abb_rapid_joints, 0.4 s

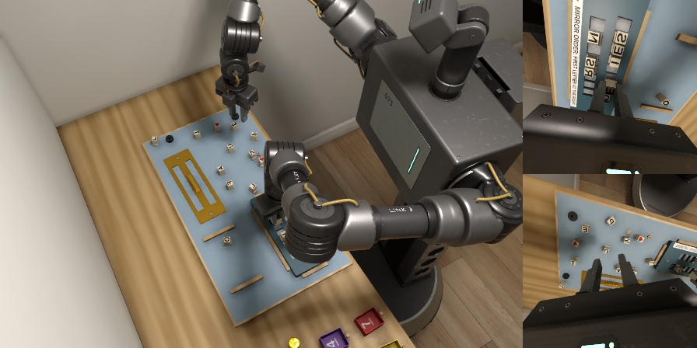R joints -45 138 38 129 -56 14 131, 422 -330 991, 0 0 -100, -58 81 0, 31. L joints 102 -5 -109 104 -68 7 117, 417 -25 898, 0 -1 -100, 99 15 0, 16. Torso joints 716. Base. Camera 655 539 2061, -18 -51 -84, -94 34 -1
T_ROB_R: MoveAbsJ [-45.0,138.2,38.0,128.6,-56.1,14.1,130.6], vmax, fine, tool0;
T_ROB_R: g_MoveTo 30.7;
T_ROB_L: MoveAbsJ [101.7,-5.2,-108.9,104.0,-67.6,6.6,117.2], vmax, fine, tool0;
T_ROB_L: g_MoveTo 15.8;
Set_torso [715.5];
Set_base [0.0,0.0,0.0];

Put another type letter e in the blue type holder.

T_ROB_L: MoveAbsJ [100.8,-5.5,-109.6,103.4,-67.5,5.8,116.8], vmax, fine, tool0;
T_ROB_L: g_MoveTo 0.0;
Set_base [-0.1,0.0,0.0];
